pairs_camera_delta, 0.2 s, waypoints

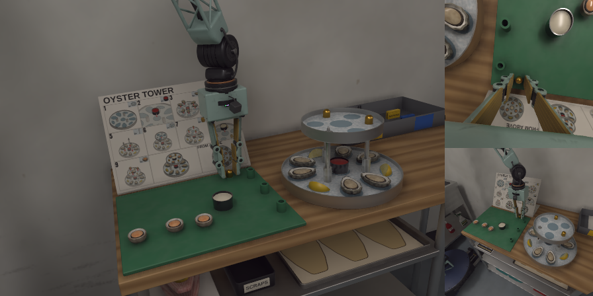R 19 58 1078, 9 92 38, -94 20 -27, 32. Base. Camera 505, -9 -92 -38

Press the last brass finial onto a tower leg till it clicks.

position x=+0 y=+0 z=+0 | base forward=+0 left=+0 turn_left=+0.0
